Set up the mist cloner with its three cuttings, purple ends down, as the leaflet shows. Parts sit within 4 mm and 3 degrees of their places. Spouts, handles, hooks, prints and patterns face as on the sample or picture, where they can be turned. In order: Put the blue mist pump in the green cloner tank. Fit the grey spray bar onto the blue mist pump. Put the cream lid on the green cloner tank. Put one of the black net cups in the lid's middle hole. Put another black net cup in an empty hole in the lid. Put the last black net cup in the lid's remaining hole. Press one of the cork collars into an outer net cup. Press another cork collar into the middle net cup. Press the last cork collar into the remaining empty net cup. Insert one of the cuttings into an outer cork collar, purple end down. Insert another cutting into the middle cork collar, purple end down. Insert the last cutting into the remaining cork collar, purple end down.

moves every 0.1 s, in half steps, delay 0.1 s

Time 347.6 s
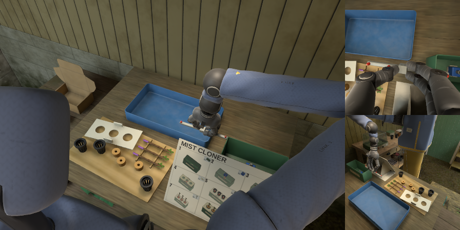C548 R537717426498595532592514463016t500480676i515518677m485518678e627607345

R596510461488500507500e561534397
R596512459486500507500e555532397
R596512457484500507500e547528401
R596512457484500509500e539530406
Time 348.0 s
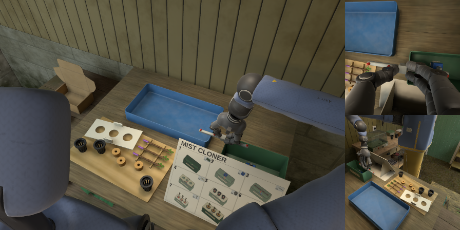C548 R558721417493597522591516462016t500480676i515518677m485518678e638614323

R596512459484500509500e535530410
R594514457484500509500e526528423
R590516457484500507500e521526435
R572526466488500505500e516522451
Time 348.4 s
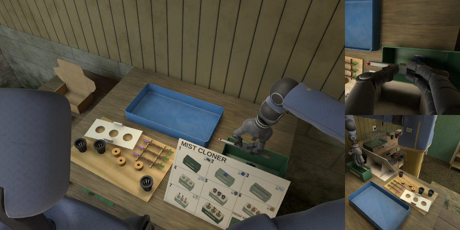C548 R577724408486598512590518460016t500480676i515518677m485518678e643618309

R549538477492500504500e509518472
R525540487
R506532496498502498500
R498516498
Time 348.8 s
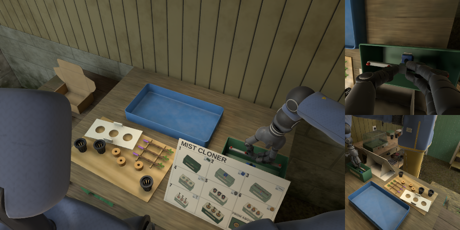C548 R587733404483598507589519459016t500480676i515518677m485518678e645623302

R496504498
hold
hold
hold
